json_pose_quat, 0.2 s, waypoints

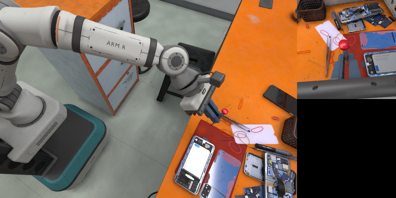R 320 -745 89, -6 -77 -63, -100 7 0, 8. Camera 78 -651 516, 41 23 -88, 48 -88 -1
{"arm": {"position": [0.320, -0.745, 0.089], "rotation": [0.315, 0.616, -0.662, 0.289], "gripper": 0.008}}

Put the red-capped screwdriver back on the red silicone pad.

{"arm": {"position": [0.320, -0.745, 0.134], "gripper": 0.000}}
